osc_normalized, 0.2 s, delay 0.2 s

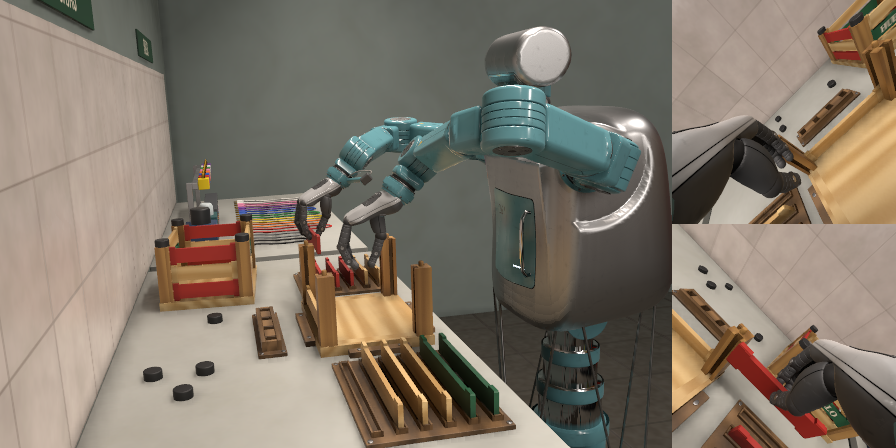R 544 -234 1007, 10 0 -99, 99 8 10, 3, tips 15 38 124, 21 57 125, 4 56 126. L 495 120 1022, 7 2 -100, -100 0 -7, 18, tips 15 -30 125, 21 -63 125, 4 -63 125. Base. Camera 735 1334 1338, -15 -97 -19, -98 17 -5

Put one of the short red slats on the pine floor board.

[-0.052, 0.309, 0.110, -0.013, 0.010, 0.193, 1.00, 0.000, 0.000, 0.000, 0.000, 0.000, 0.000, 0.000, 0.000, 0.000, -0.053, 0.292, -0.106, 0.001, -0.005, 0.000, 0.63, 0.000, 0.000, 0.000, 0.000, 0.000, 0.000, 0.000, 0.000, 0.000, 0.000, 0.000, 0.000]
